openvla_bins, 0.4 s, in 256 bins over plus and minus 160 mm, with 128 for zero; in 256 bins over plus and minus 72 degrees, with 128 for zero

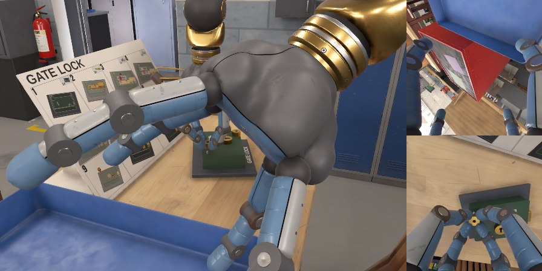R 10 10 787, 3 90 43, 81 -27 53, 17, tips 0 -19 178, 19 -1 178, 0 18 178, -18 0 178. L -42 73 281, -71 70 5, 55 50 67, 195, tips 0 110 179, 110 0 179, 0 -110 179, -110 0 179. Base. Camera 1274, -2 -91 -42

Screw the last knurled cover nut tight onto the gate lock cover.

126 133 130 127 127 128 2 128 128 128 128 128 128 128 128 128 128 128 128 128 128 128 128 128 128 255 128 128 128 128 128 128 128 128 128 128 128 128 128 128 128
